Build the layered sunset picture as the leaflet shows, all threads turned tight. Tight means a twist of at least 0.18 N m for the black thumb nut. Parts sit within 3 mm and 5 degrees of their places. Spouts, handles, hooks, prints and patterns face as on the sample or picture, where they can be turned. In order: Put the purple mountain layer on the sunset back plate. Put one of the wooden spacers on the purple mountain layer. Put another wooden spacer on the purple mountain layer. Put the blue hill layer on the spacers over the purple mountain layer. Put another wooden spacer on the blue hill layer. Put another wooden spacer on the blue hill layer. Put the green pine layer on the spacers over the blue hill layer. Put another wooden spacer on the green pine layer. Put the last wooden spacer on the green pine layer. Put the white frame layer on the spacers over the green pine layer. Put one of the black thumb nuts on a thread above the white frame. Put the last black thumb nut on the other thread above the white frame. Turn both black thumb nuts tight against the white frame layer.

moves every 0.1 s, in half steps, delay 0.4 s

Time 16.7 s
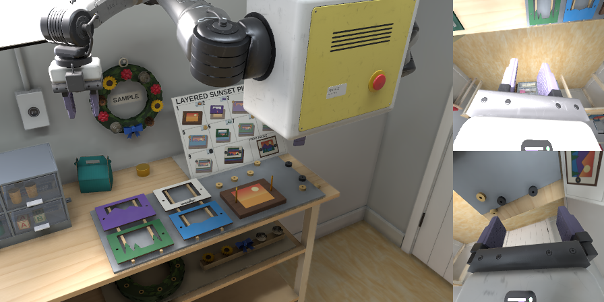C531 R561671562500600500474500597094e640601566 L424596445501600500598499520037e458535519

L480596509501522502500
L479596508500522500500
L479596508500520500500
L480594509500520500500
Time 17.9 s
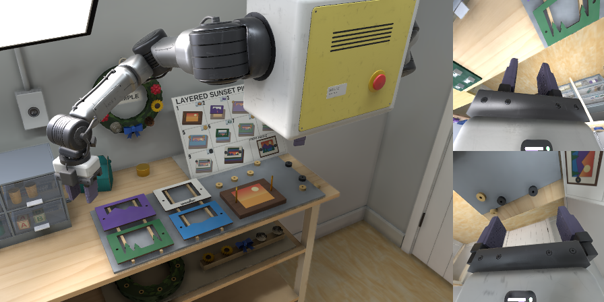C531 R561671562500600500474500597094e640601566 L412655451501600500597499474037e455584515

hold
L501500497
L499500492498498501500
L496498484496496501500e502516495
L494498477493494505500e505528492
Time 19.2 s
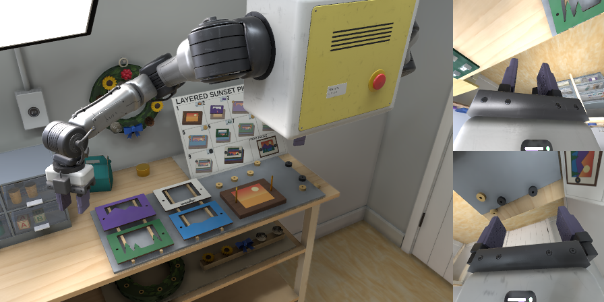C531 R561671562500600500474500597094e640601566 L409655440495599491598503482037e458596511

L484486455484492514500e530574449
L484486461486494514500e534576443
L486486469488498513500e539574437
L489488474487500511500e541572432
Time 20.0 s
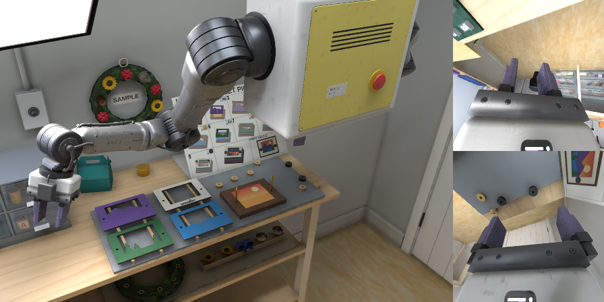C531 R561671562500600500474500597094e640601566 L403649422479593468598519490037e469626492

L493520528504508516500e559544417
L484518555511514517500e549536412
L481510575513520512500e534528407
L490512583515522505500e523520406
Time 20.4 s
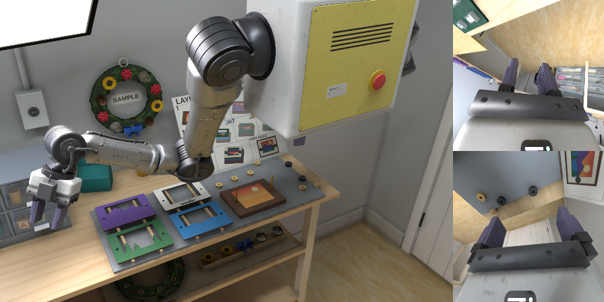C531 R561671562500600500474500597094e640601566 L402649420472588462596524486037e479640475

L507520585515524499500e520516410
L527532580512522491500e520510414
L544540573510520486500e519506417
L556546565509520484500e520500420
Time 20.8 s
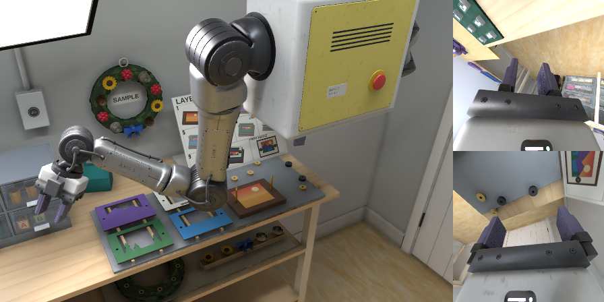C531 R561671562500600500474500597094e640601566 L399652433460587471591535477037e490648456

L564548553506518481500e518498427
L566544542503516478500e513496436
L565538532501514478500e507494444
L559534521499512481500e506492451
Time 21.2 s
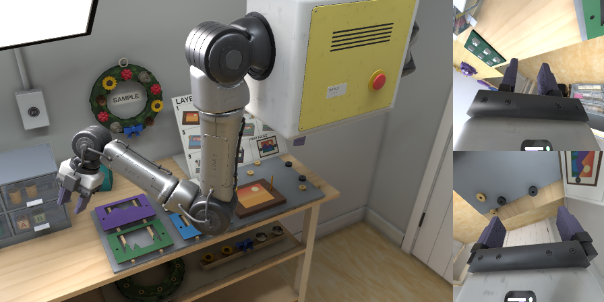C531 R561671562500600500474500597094e640601566 L406660449463592484589530466037e495650437

R500500500 L554528514498510484500e502492459
L546522509497508486500e501494468
L536518506498506488500e500496477
L527512503497504491500e498496484
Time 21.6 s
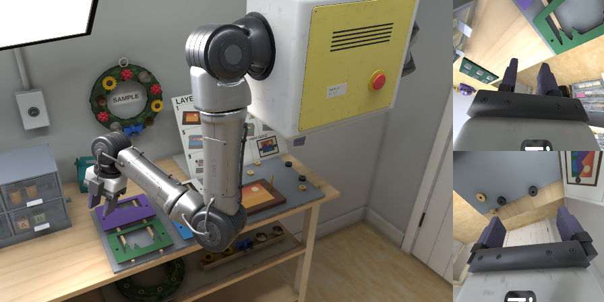C531 R561671562500600500474500597094e640601566 L421669457476596489588517456037e498649422

L515506501e498498490
Le501500496
hold
hold
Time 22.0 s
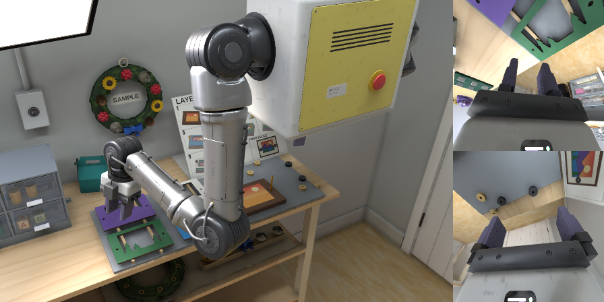C531 R561671562500600500474500597094e640601566 L431674459485598487587507451037e499648415

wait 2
L498500505502502499500
L494496519505504502500e488500502
L489490540508504505500e475500503
L484484561514506508500e462500506
L484480578518510508500e450498508
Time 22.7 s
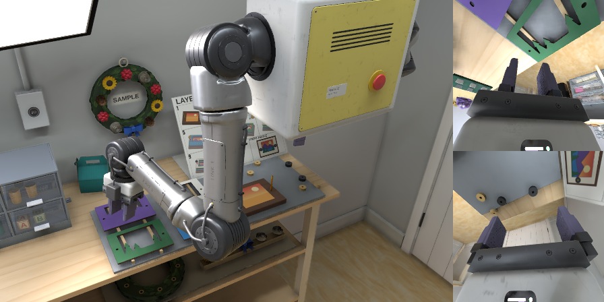C531 R561671562500600500474500597094e640601566 L432675459486598487587506451037e498648414

L487474592520512508500e438496510
L489470604522512509500e426494512
L496466612524514508500e417488511
L507466612525516506500e409482512
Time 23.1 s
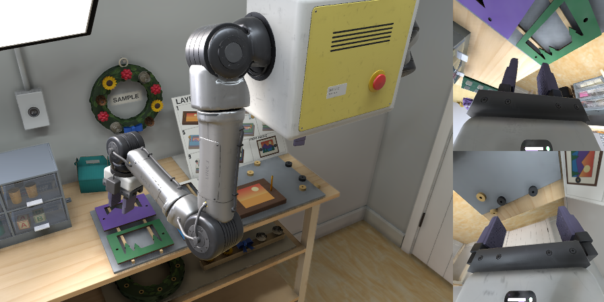C531 R561671562500600500474500597094e640601566 L430673467482598494585512448037e494648414

L518468606524516502500e404474512
L526474595521516499500e400468511
L534480581517514494500e397458510
L537490561514510491500e398450507
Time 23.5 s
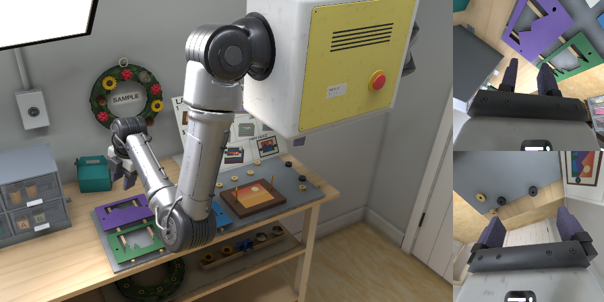C531 R561671562500600500474500597094e640601566 L427667489476597511578526444037e478646417

L536500540509508488500e399440503
L531512516501504485500e404434501
L521520494494498483500e409428497
L512526474490492484500e416424492
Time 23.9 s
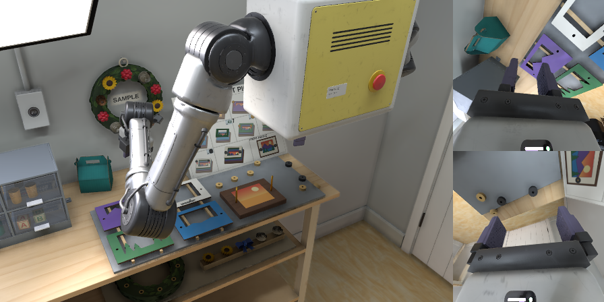C531 R561671562500600500474500597094e640601566 L433661510479594528572534440037e457640420

L501530457486486484500e426420489
L492532443484480485500e437420485
L482530434483476487500e444422482
L478526429481476490500e455428480
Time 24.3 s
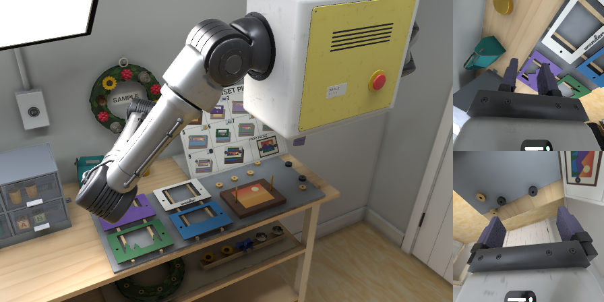C531 R561671562500600500474500597094e640602566 L439664514489595528575527439037e432622420

L476520428481474490500e463434480
L475516432484474491500e471442479
L475512439487476494500e479450482
L479508448488480496500e486460484
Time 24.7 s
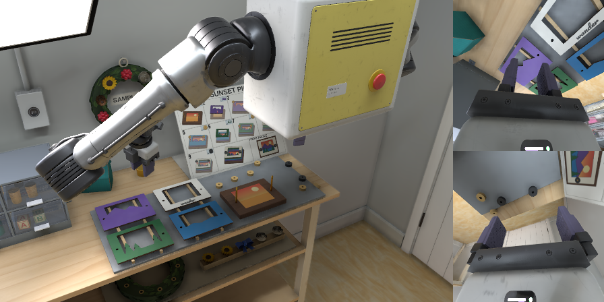C531 R561671562500600500474500597094e640601566 L438669503495598517584514447037e422609417

L484506461490484497500e490470489
L490504474495488498500e493480492
L495500487
hold
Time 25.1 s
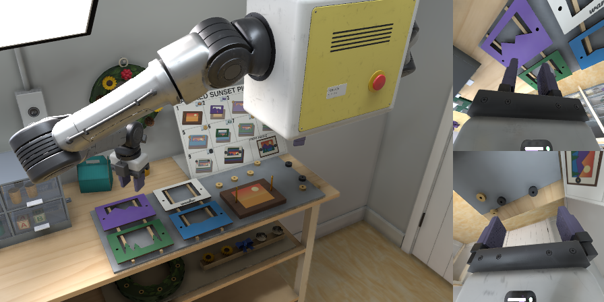C531 R561671562500600500474500597094e640601566 L432673487499600504594502465037e415594412

hold
hold
hold
R500502500 L500502500
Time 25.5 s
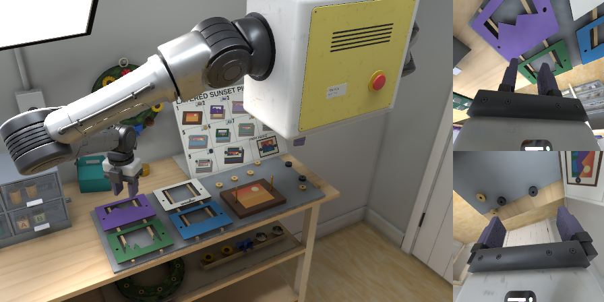C531 R561671562500600500474500597094e640602566 L430674482500600500596500472037e414591411

Re497494499 Le503498503
Re497488497 Le504492505
Re494484496 Le505488507
Re494484496 Le507488506
R500500500e496484495 Le507488506
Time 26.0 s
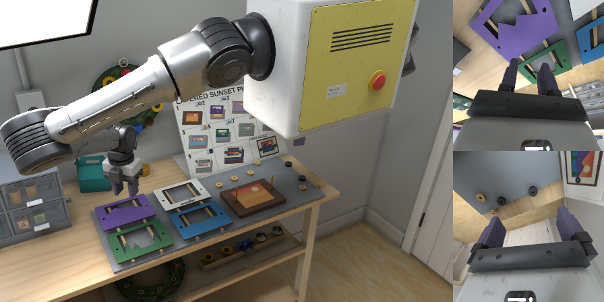C531 R561671562500600500474500597094e639601566 L430674482500600500596500472037e414591411

R500498500e497488497 L500498500
L500498500
R500500500 L500500500
hold
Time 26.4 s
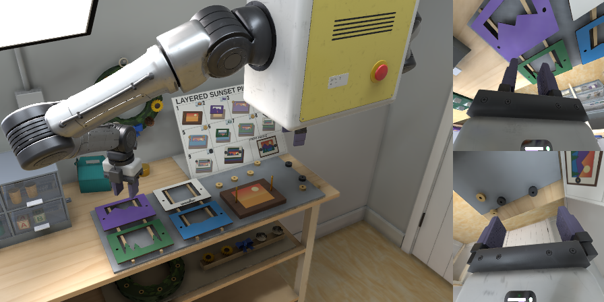C531 R561671562500600500474500597094e639598565 L430674482500600500596500472037e415589412

hold
R503500484500500500460 L498500505498504501484
R508500463500500500460 L495500510498510501500
R514504433500502500460 L492500520500520500500
R518512408500502500460 L486500526500528500500
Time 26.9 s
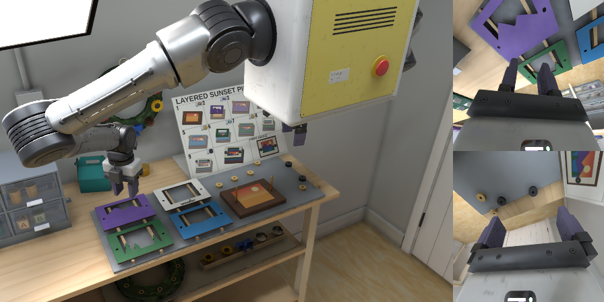C531 R561671562500600500474500597094e638597565 L430674482500600500596500472037e415588412

R518536393500502500460 L484500531500534500500
R518558393500502500464 L483500536500536500500
R516574409 L483498536500536500500
R512578434 L483498536500536500500
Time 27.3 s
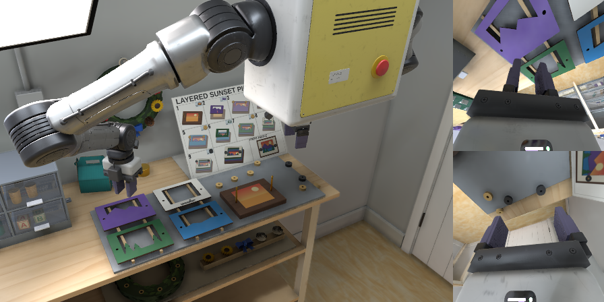C531 R563671554500600500475500597081e640598563 L429674485500600500593500464024e415589414

R507562466 L481500537500536500500
R502538487 L483506536500534500500
R500518500 L483520536500534500500
L484536533500534500500
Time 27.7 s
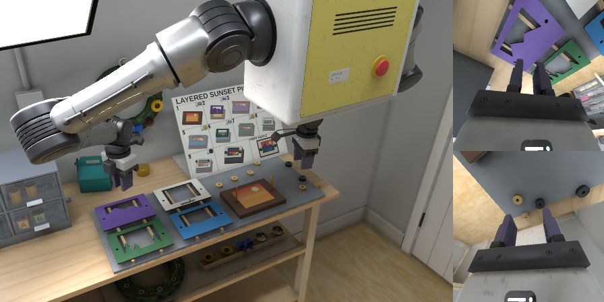C531 R567683532500600500476500597045e640608554 L426674492500600500581500441021e415591420

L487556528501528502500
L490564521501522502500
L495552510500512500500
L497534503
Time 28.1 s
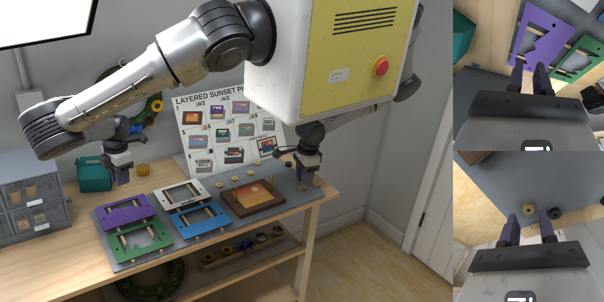C531 R568692527500600500476500597036e639613550 L422676500500600499562499422021e415594427

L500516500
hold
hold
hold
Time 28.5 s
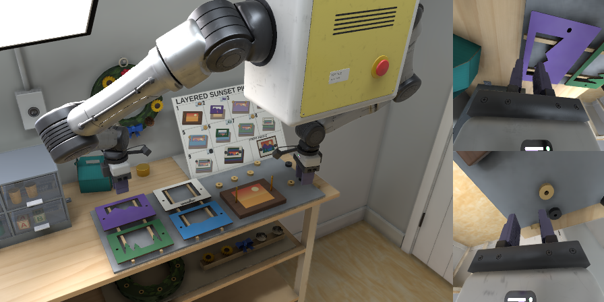C531 R568692527500600500476500597036e639613550 L419688505500600499548499412021e419600434

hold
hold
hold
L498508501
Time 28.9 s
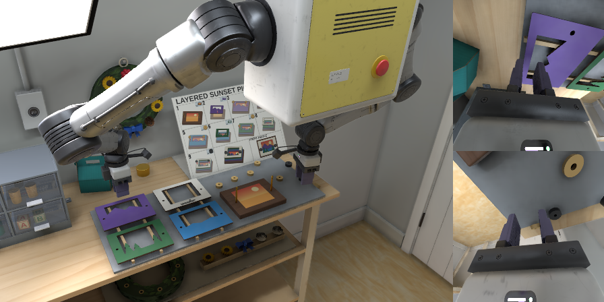C531 R568692527500600500476500597036e639613550 L420690505500600499548500412021e419601435

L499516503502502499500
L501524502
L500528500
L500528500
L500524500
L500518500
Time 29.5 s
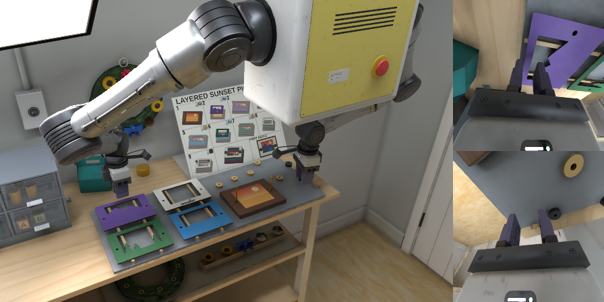C531 R568692527500600500476500597036e639613550 L419692505500600500548500412021e420602435

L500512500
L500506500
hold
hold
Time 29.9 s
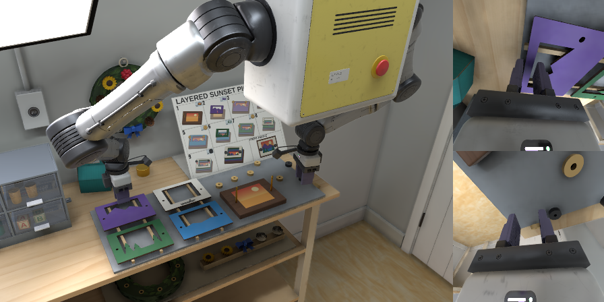C531 R568692527500600500476500597036e639613550 L419697505500600500548500412021e422605437

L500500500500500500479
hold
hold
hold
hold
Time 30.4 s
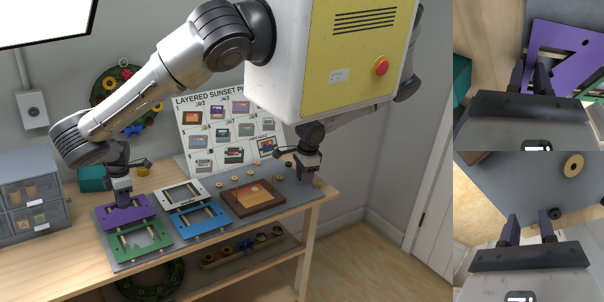C531 R568692527500600500476500597036e639613550 L419699505500600500548500412021e423606438

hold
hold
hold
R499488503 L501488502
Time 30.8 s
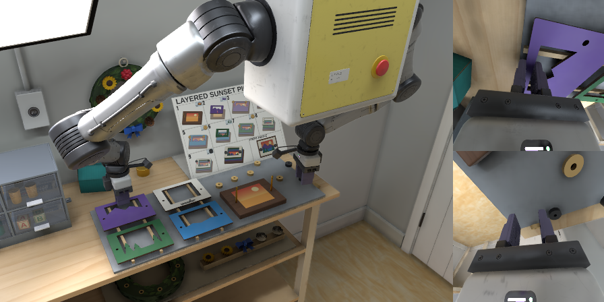C531 R568692527500600500476500597036e639613550 L419699505500600500548500412013e423606438

R496474506500496500500 L505472502
R481454524500490500500 L521448505
R465442543500482500500e479474542 L546432509
R450450561500474500500 L572430516
R446468567500470500500 L592438520e494492507
R457484552500476500500 L602458518e505506519
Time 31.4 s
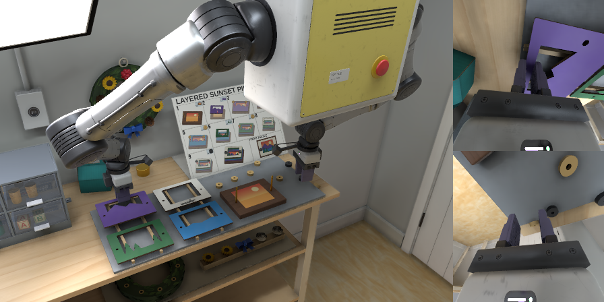C531 R567688529500600500474500597036e639612551 L420695505500600500548500412013e422605437

R472496534500484500500 L605480519
R488500515 L609496520
L608500520
R500500500 L606500521
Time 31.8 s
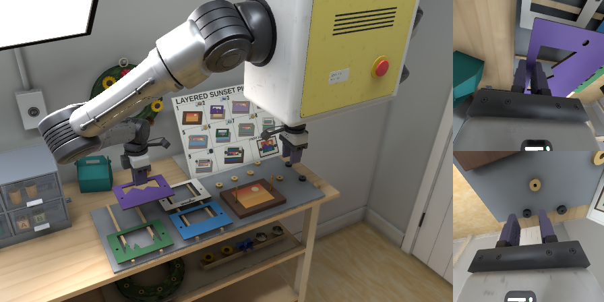C531 R556679541500600500456500590036e632607560 L437681509500600501548501412013e419601435

L606500521
L606500521
L606500521
L603500520
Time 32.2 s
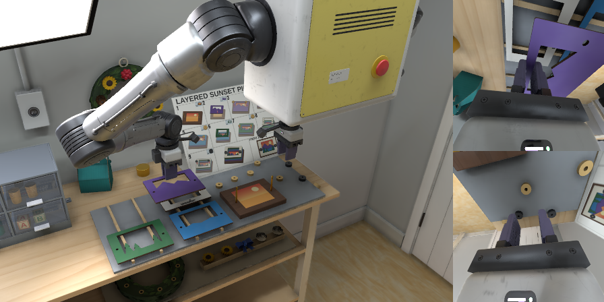C531 R554679544500600500452500588036e629606562 L460679513500600500548500412013e424608442

L603500520
L606500521
L604500522
L601500519
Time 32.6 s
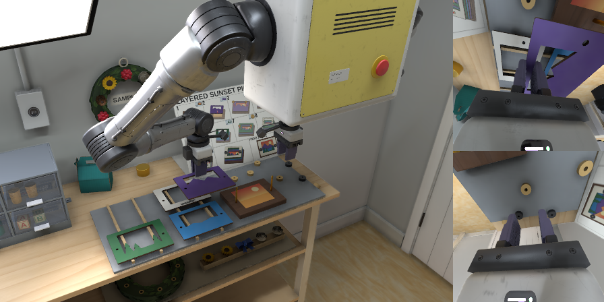C531 R554679544500600500452500588036e629606562 L486679518500600500548500412013e437619454

L592500518
L569500513
L543500508
L518498504
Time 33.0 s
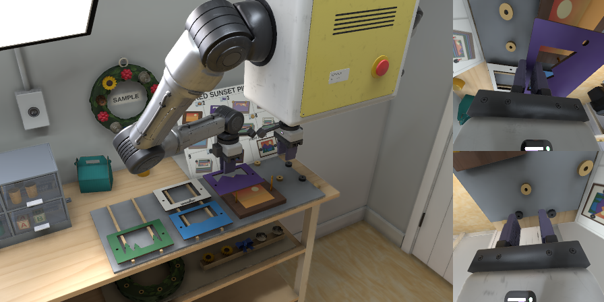C531 R554679544500600500452500588036e629606562 L509679523500600500548500412013e452626464

hold
hold
hold
L500500500
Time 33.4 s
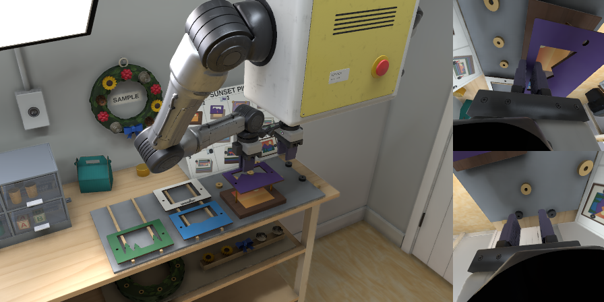C531 R554679544500600500452500588036e629606562 L519679525500600500548500412013e460628469

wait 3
L502502499
L502506499498498501500
L500510500
L500510500
L500510500
L500510500
